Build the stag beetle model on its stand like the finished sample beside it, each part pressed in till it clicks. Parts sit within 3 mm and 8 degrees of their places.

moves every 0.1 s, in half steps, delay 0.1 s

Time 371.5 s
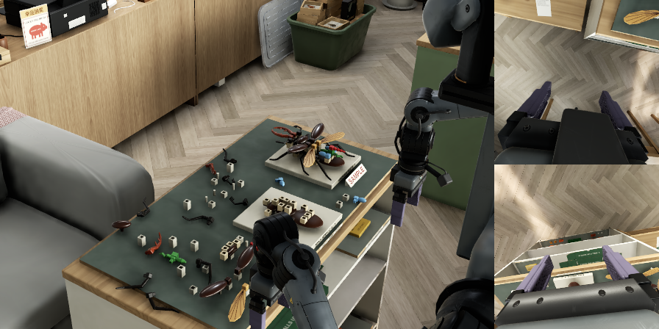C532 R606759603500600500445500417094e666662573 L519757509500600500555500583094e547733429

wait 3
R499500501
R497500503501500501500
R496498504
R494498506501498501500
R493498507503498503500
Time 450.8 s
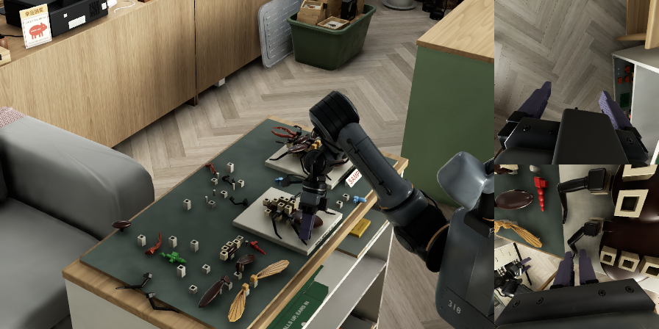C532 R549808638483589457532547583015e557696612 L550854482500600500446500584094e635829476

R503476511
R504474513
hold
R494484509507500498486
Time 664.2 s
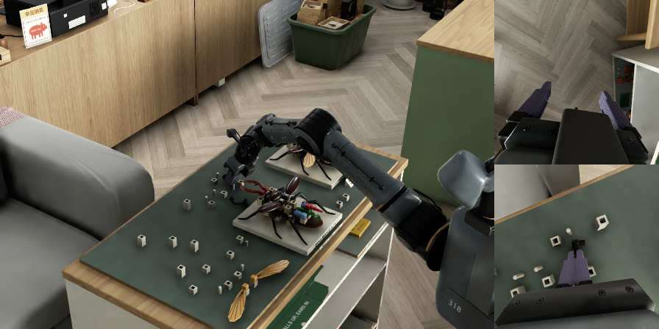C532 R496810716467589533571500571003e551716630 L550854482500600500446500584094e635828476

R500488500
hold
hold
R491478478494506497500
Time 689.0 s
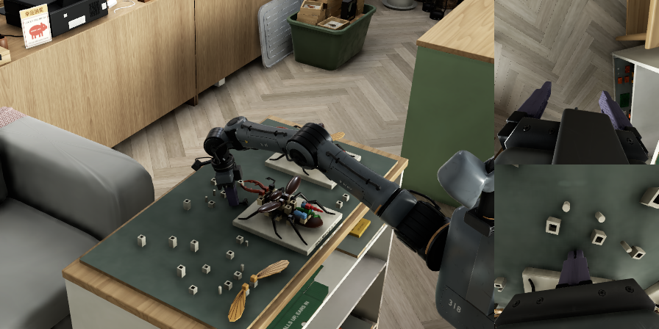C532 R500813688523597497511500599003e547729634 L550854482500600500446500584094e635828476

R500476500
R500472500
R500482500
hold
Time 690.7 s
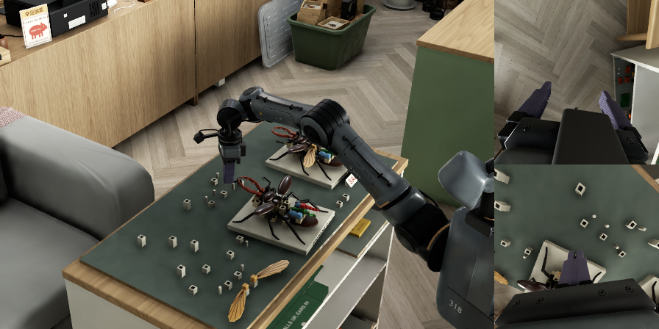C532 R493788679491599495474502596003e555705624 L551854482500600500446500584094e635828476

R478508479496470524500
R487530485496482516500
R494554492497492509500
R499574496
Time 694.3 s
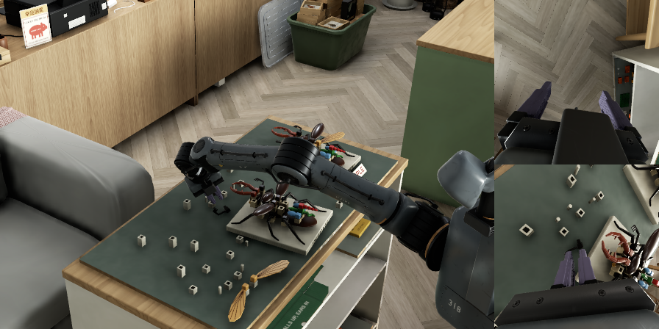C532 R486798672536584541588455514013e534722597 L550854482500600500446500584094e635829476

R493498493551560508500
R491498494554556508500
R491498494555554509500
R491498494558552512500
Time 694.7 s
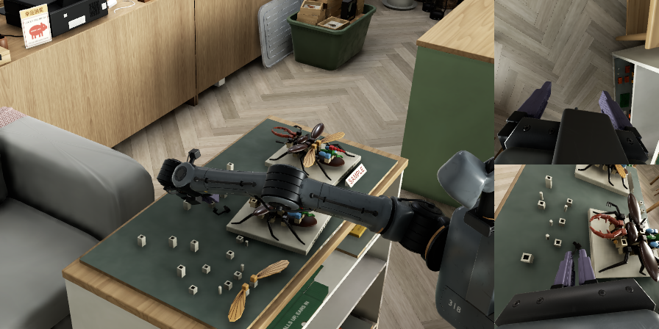C532 R485798671552567553585468458013e528738592 L550854482500600500446500584094e635829476

R494504494555544512500
R496516496544534509500
R497534497528524505500
R500552500513512501500
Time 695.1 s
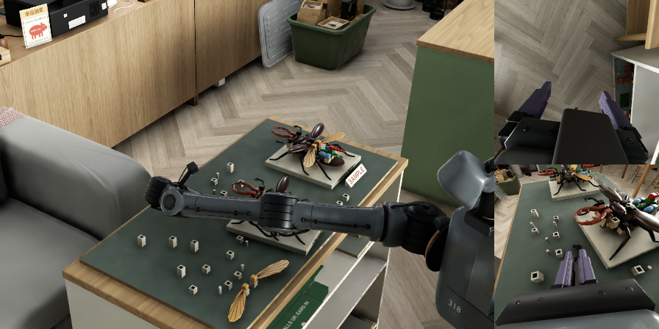C532 R483801669563553557570493429013e527757597 L550854482500600500446500584094e635829476

R501548501
R500524500500500500500
hold
hold
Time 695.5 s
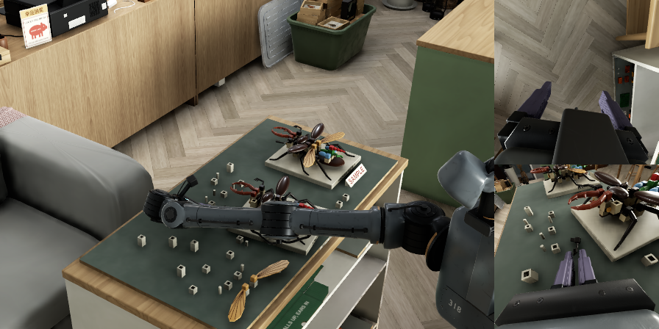C532 R483808670564551557569494428013e528763600 L550854482500600500446500584094e635829476

hold
R500498503497500506500
R501496504496500513500
R500496503495500514500
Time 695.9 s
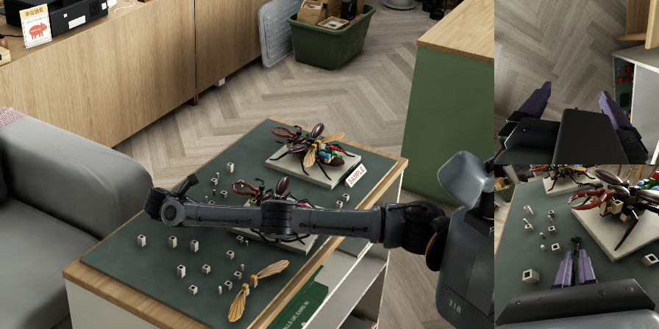C532 R484807670561555556569496428013e527759598 L550854482500600500446500584094e635829476

R501496501496500513500
R507504507497500509500
R513512510
R517516517
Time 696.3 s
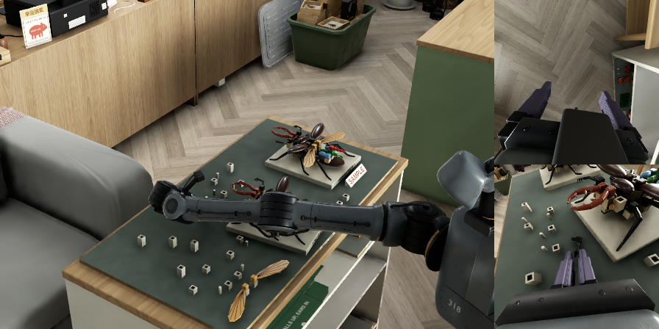C532 R485808672558561555570499428013e527754596 L550854482500600500446500584094e635829476

R517518517
R513514513
R507508507
R503504503
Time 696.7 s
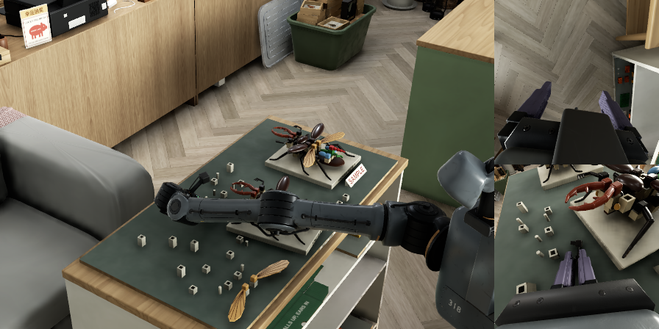C532 R488811674558561555570499428013e527753596 L550854482500600500446500584094e635829476

hold
hold
R500500500500500500487
hold
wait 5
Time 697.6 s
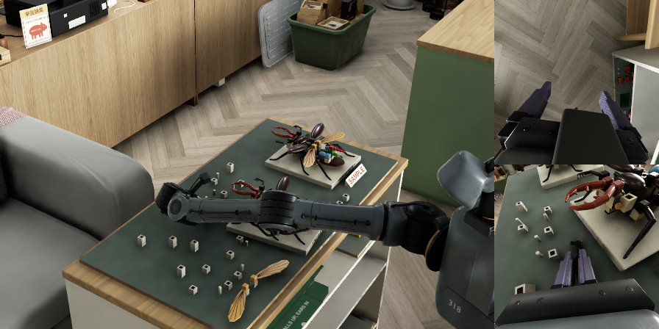C532 R488811674558561555570499428010e527753596 L550854482500600500446500584094e635829476

hold
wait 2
R500498500
R500492500
R500484500
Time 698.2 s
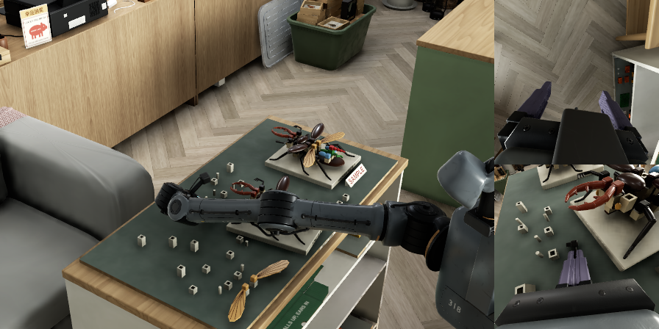C532 R488811674558561555570499428003e527753596 L550854482500600500446500584094e635829476

R500476500
R500472500
R500482500
R500494500
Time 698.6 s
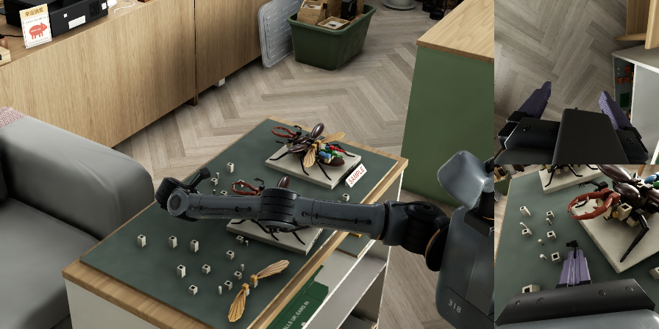C532 R488806674558561555570499428003e527750595 L550854482500600500446500584094e635829476

hold
hold
hold
R499462501
R500424500
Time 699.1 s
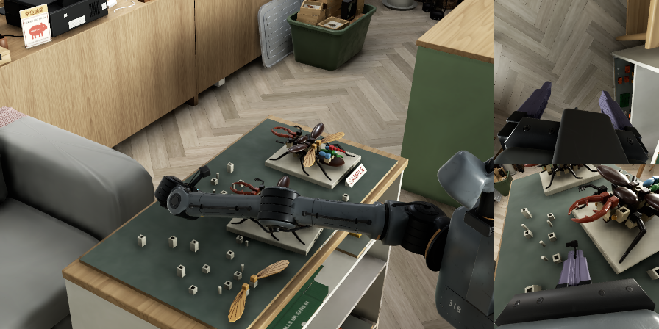C532 R488806674558561555570499428003e527750595 L550854482500600500446500584094e635829476

R499414499497500497500
R503422497493498490500
R517444494480496478500
R530468490467494465500
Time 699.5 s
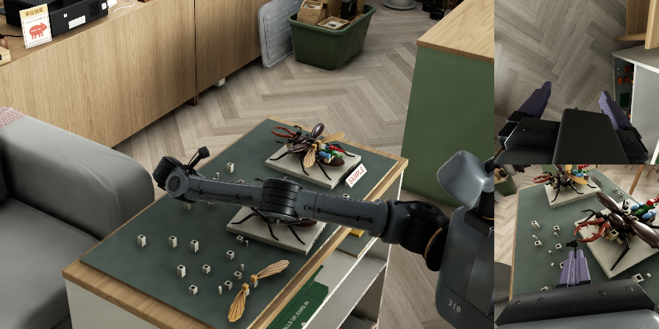C532 R489787674560560553570492429003e528741594 L550854482500600500446500584094e635829476

R539486488458492454500
R542494485451492447500
R544498484448492444500
R542496485447490446500
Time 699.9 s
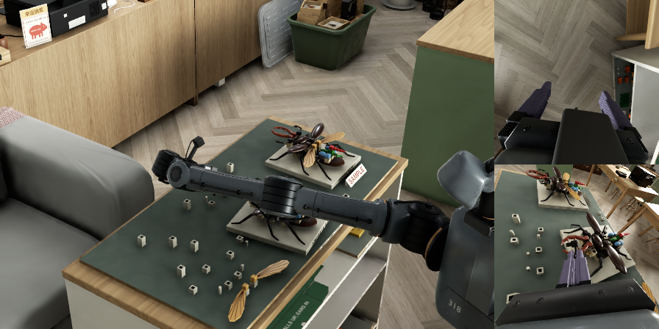C532 R497784671578550538562445444003e528745600 L550854482500600500446500584094e635829476

R539496488451492450500
R535496487455492454500
R530496490463490464500e500496494
R521498493473492474500e498500487
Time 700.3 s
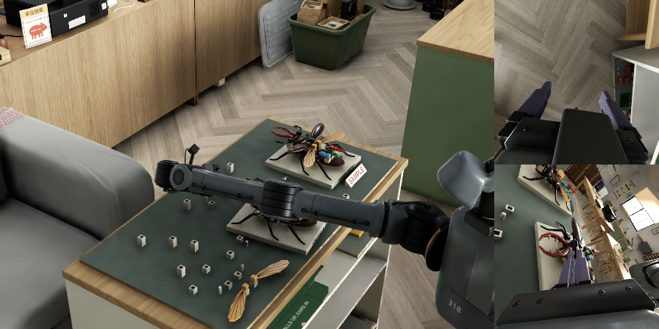C532 R505783668591530529538411475003e528748601 L550854482500600500446500584094e635828476

R513498496480494481500e493522476
R510498496481496482500e494534475
R513498496483496480500e494526480
R515498496481496479500e497518480
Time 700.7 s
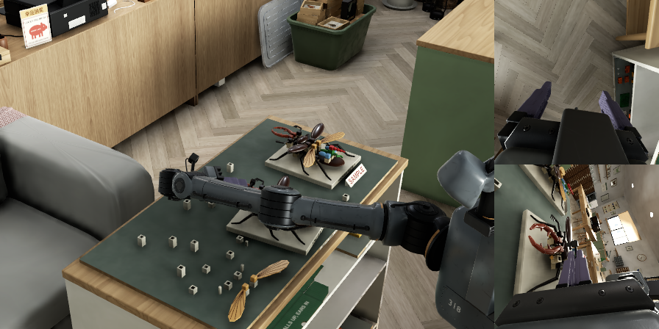C532 R509783667594520529524403491003e527753596 L550854482500600500446500584094e635828476

R521502495474496469500e498528479
R524508495467496462500e498542476
R520528497475498471500e503558480
R508546497488498486500e504556493
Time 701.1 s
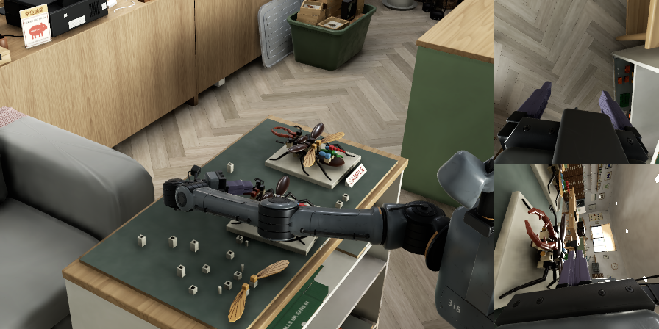C532 R513784666596504529501401512003e527762592 L550854482500600500446500584094e635829476

R503536500e503532503
Re501508501
hold
hold
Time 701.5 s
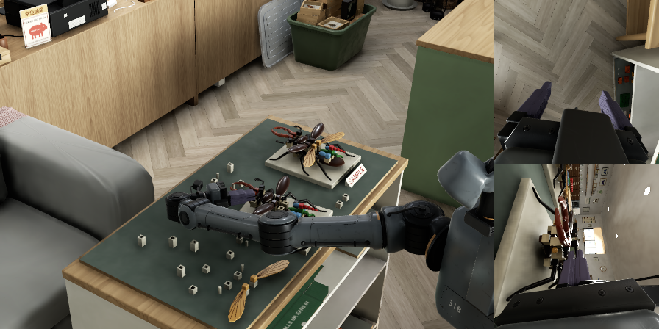C532 R514790666595501530497401514003e527766592 L550854482500600500446500584094e635829476

hold
hold
hold
hold
R501502499501502501500e500492506
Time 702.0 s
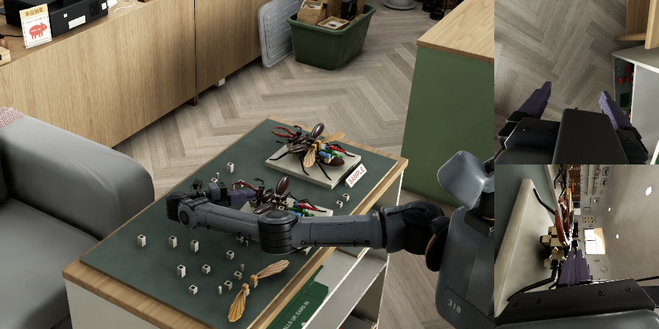C532 R514790666595501530497401514003e527766592 L550854482500600500446500584094e635829476

hold
hold
hold
R500502500510500504500e500492503
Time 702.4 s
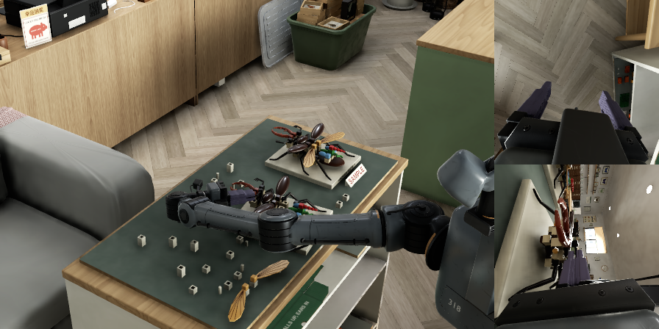C532 R514790666596502529498401514003e527765592 L550854482500600500446500584094e636828476

R500504500520500508500e497486509
R499506501516500507500
R499508501
R500510500
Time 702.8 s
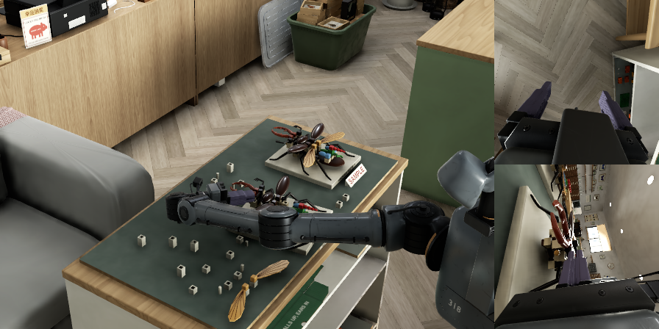C532 R513791666596502529501400503003e527764594 L550854482500600500446500584094e636828476

R500514500
R503518500499498501500e500496503
R504518501e499484504
R503516503
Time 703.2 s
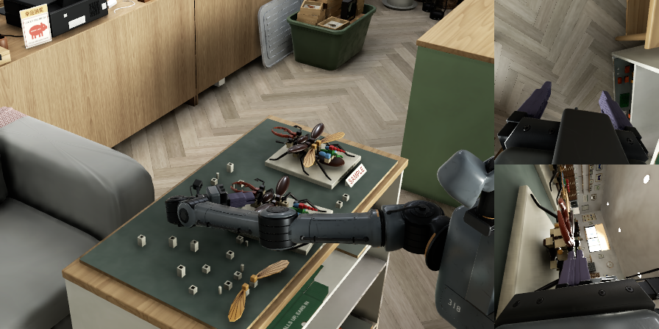C532 R513792666596499529499400501003e527764595 L550854482500600500446500584094e636828476

R503514503494498506500
hold
hold
R504500507e498500490
R503492508493500507500e501512487
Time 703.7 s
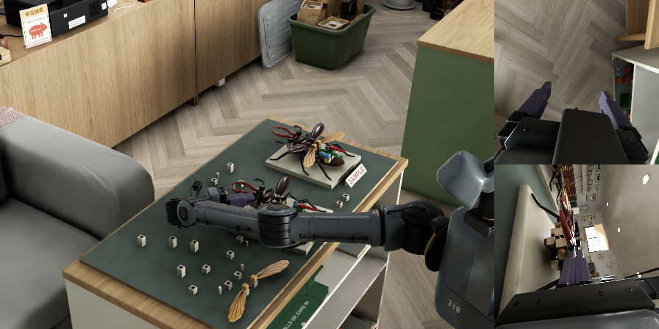C532 R513792666596500529499400502004e527764594 L550854482500600500446500584094e635828476

R500494506
hold
R500500503
hold
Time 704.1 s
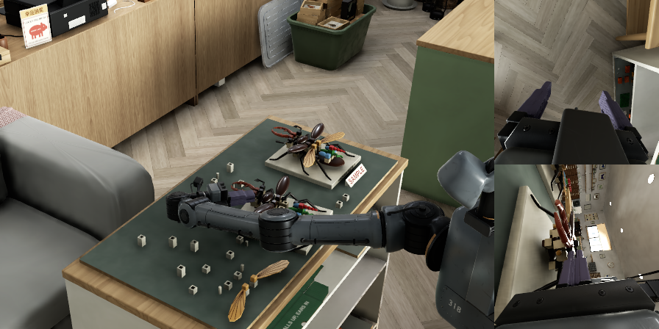C532 R514791667596503529501400504003e527766594 L550854482500600500446500584094e635829476

R499500501499498501500
R496498501493498507500e497494497
R494494503487498513500e500500494
R492492503486502512500e499468513
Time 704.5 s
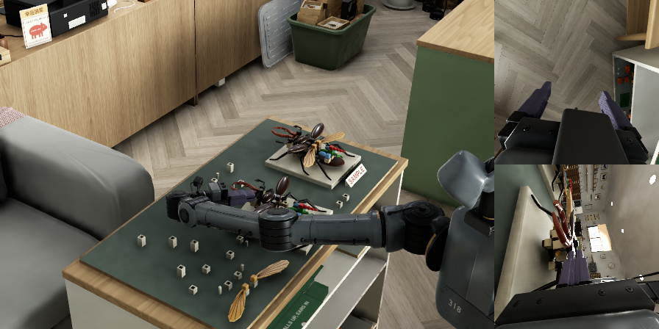C532 R514791667596507529505400507003e527765593 L550854482500600500446500584094e635828476

R490494502489502509500e499440524
R490494502490502510500e500462520
R494496500493502507500e500490508
hold
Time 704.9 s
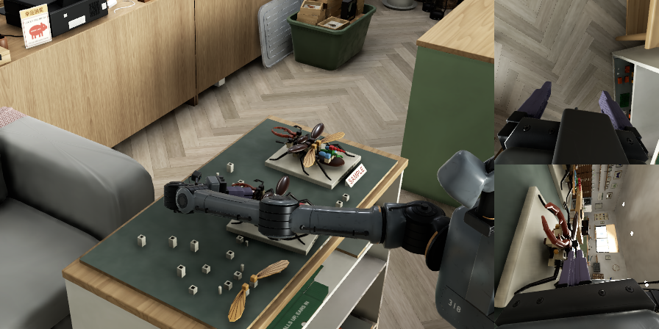C532 R511789667595516527513402515003e527757597 L550854482500600500446500584094e635828476

hold
hold
hold
hold
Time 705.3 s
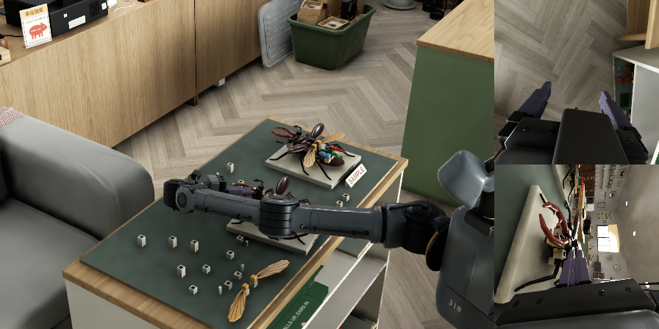C532 R512789667595517526513402516003e527757597 L550854482500600500446500584094e636828476

hold
R504496501504502501500
R506490503509504503500e500484500
R504492501
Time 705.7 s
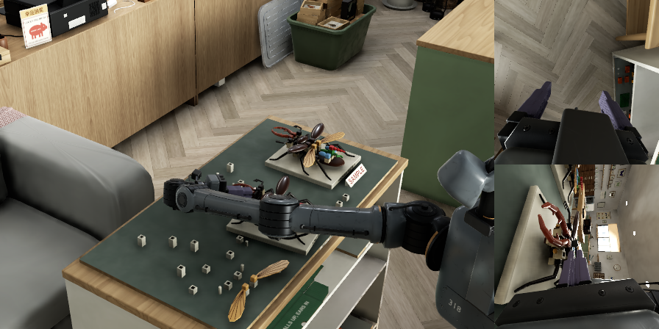C532 R512788667595517526514402514003e527756597 L550854482500600500446500584094e636828476

R501498501501502501500
hold
hold
hold
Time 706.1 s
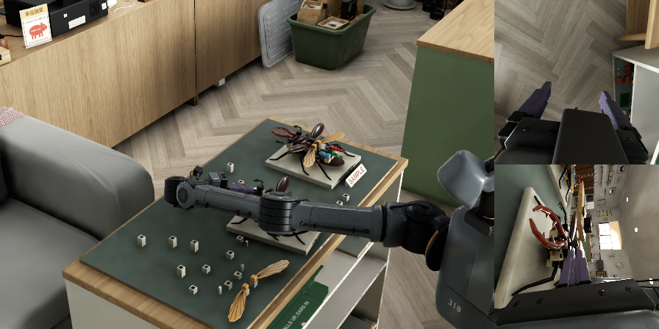C532 R512788668595517525515402512003e527755597 L550854482500600500446500584094e636828476

hold
R504496501496502504500
R507496501492506509500
R504500501
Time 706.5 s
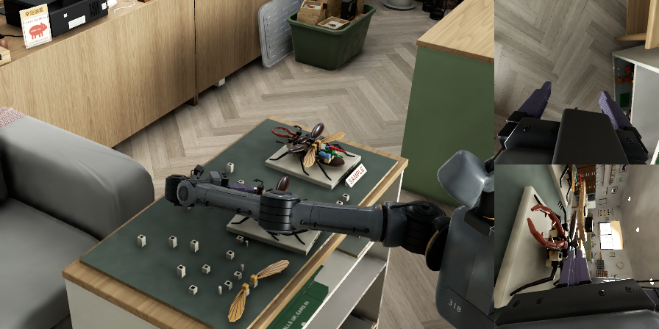C532 R513787668595521522518403515003e527753598 L550854482500600500446500584094e636828476

R501504501499500499500e499516496 Le499500499
R501510501e499510499
R500514497500500503500e502486513 Le500500500
R499512499
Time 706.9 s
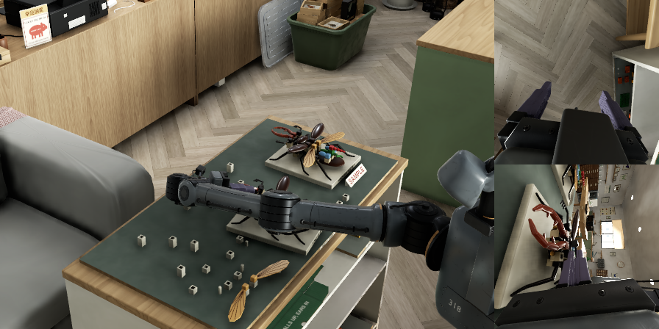C532 R514789668595521522518403515003e527753599 L550854482500600500446500584094e635828476

R499512501
R501512501499500501500
hold
hold
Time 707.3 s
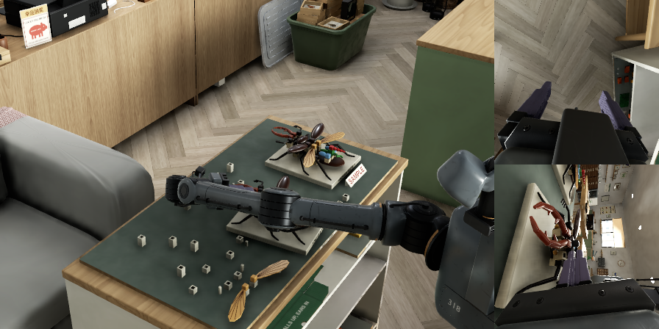C532 R513790668596520521518403514003e527754600 L550854482500600500446500584094e635828476

hold
R503494503497498503500e498504490 Le499500501
R503484503e498488493 Le499500501
R501486501499500504500e499480501
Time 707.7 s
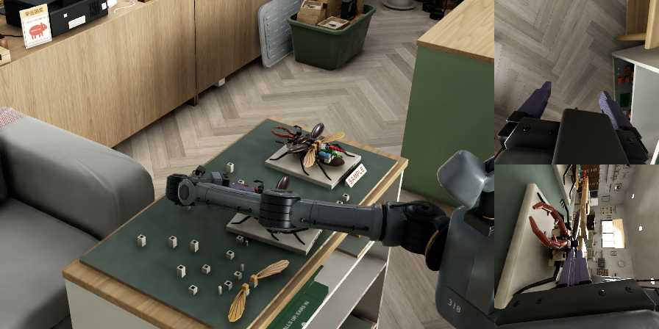C532 R514788668595522522519403515003e527753599 L551854482500600500446500584094e635828476

R499492501e500488503
hold
hold
hold
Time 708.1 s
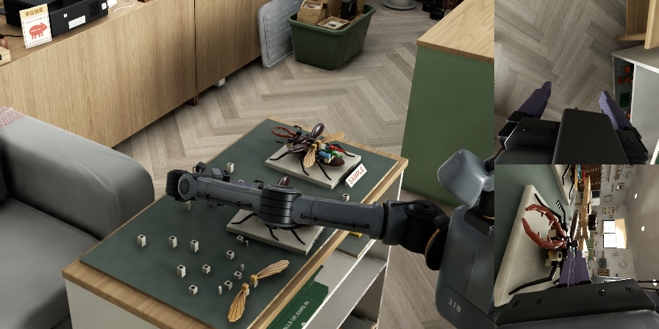C532 R513787668595523521520403515003e527751599 L550854482500600500446500584094e636828476

hold
R503496503493498493500
R504496504487496490500
R503500503491496494500
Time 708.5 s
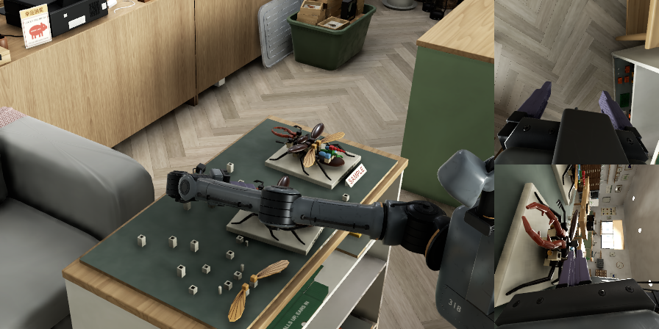C532 R514787668596520522516403520003e527752599 L550854482500600500446500584094e636828476

R500506500
R501510499
R500512500
R500512500
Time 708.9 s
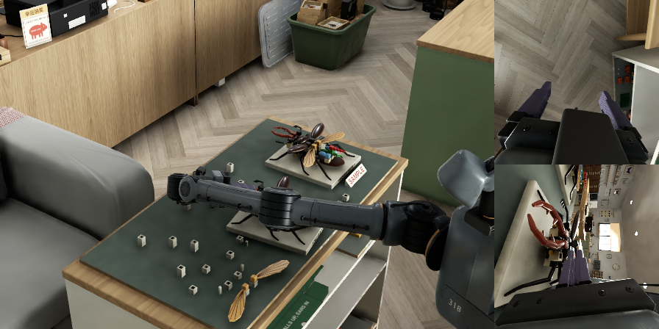C532 R514788668595520522515404522003e527752599 L550854482500600500446500584094e636828476

R500512500
hold
hold
hold
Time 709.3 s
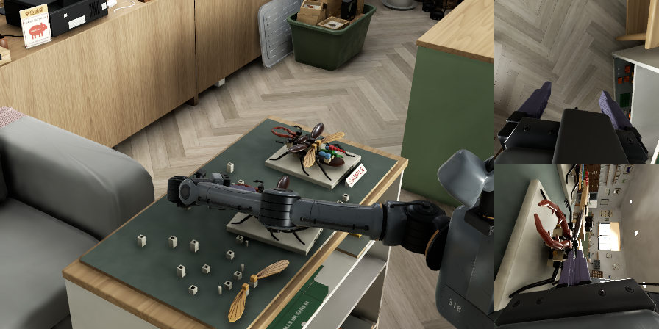C532 R514790668596519522514403521003e527754599 L550854482500600500446500584094e636828476

R499490499 Le496510499
R497476494
R496468493
R496470493e498494484
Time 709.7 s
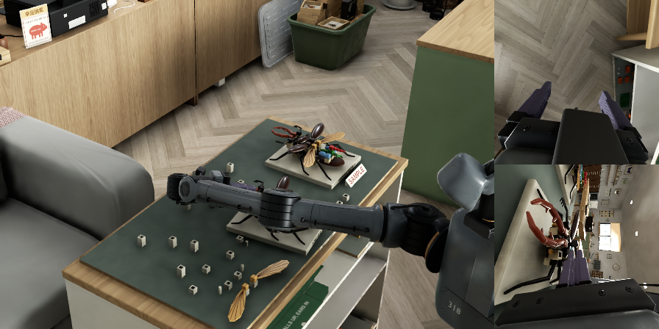C532 R514786668595520522515404522003e527752597 L550854482500600500446500584094e635829476

R499484496e496504490
Re499504496
hold
hold
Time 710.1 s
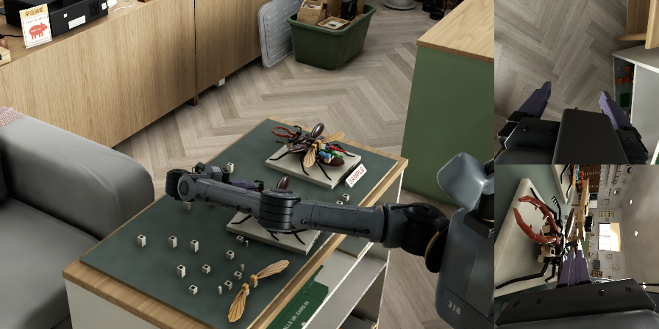C532 R514784667595520522515404522003e527752596 L550854482500600500446500584094e635829476

R499460501
R497424500501498501500
R490426496502498510500
R483452492505500518500
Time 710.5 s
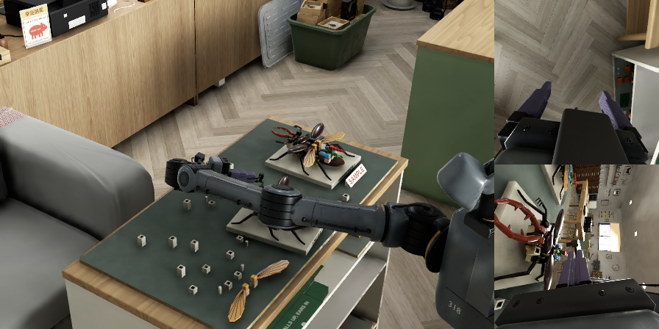C532 R513772667594523523518404521003e527746594 L550854482500600500446500584094e635829476

R473494488506504531500e507456513
R460532484509504545500
R453552482512504554500
R447560480514504558500
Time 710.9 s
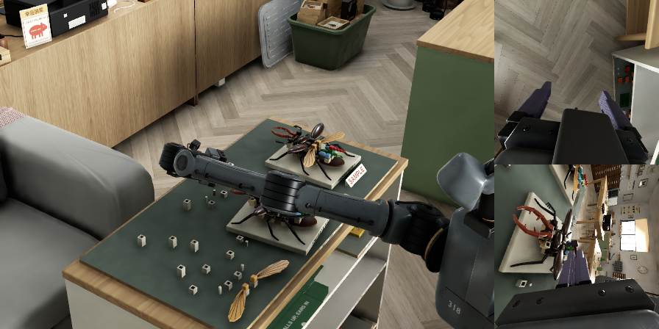C532 R505776664584550524548413514003e529736595 L550854482500600500446500584094e635829476

R446562478512504559500
R445560480512502559500
R445558482512502559500
R442556483512504559500
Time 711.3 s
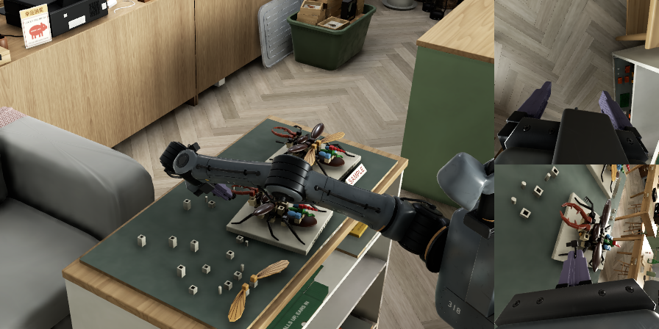C532 R493790659555579528581442505003e533724594 L550854482500600500446500584094e635829476

R442554483512504559500
R442552483514502558500e540434522
R445548482514502555500e536446515
R452546484511502549500e526462508
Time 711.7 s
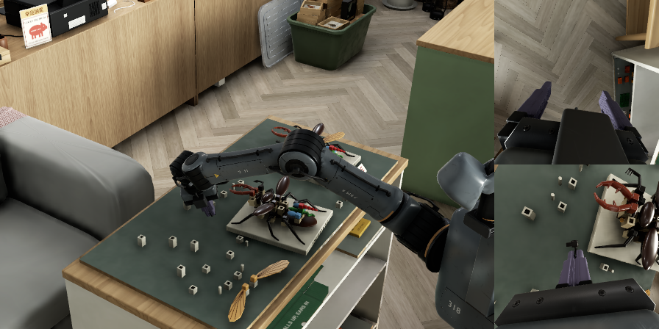C532 R480801655518592535598481499003e540711598 L550854482500600500446500584094e635829476

R467538491506500534500e511484500
R484528496502500516500e500498494
R496516499
R499504501501500501500
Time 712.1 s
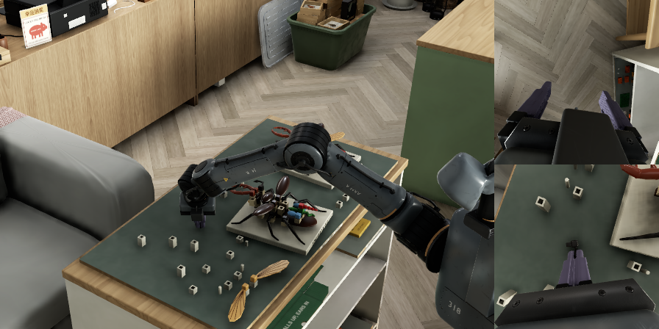C532 R476807653504593538600497498003e541709597 L550854482500600500446500584094e635829476

hold
hold
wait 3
R501500501
hold
